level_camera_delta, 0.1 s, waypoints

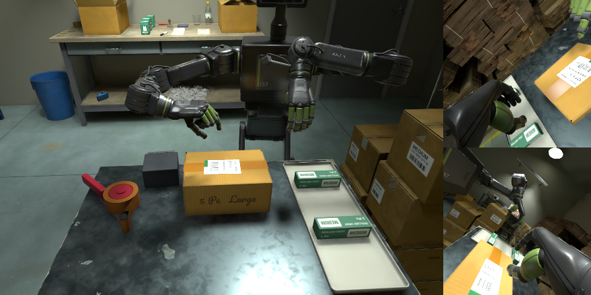R -33 429 790, 52 85 2, 85 -52 4, 21, tips 15 22 125, 15 72 126, 6 44 74, -10 40 66, -21 39 59. L 212 432 833, -1 100 1, 8 -1 100, 29, tips 15 -25 124, 21 -69 125, 4 -69 125, -13 -70 121, -27 -72 109. Base. Camera 680, 0 53 85, 100 0 0

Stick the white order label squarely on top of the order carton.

R446479532501500499499t500500500i500500500m500500500r500500499l499500499 L500500500500501501499t500500500i500500500m500500500r500500500l500500500 B500500501
